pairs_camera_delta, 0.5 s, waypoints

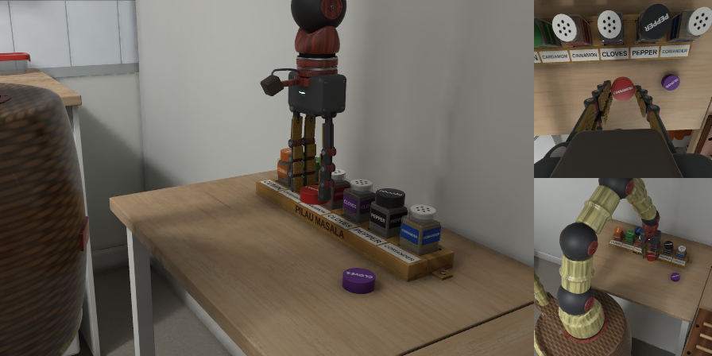R 76 8 955, 0 95 30, 51 26 -82, 47. Base. Camera 416, 1 -95 -31

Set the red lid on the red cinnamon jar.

position x=+40 y=-60 z=+96 rotation rx=+0.5 ry=+0.0 rz=+0.0 grip=-4 | base forward=+0 left=+0 turn_left=+0.0
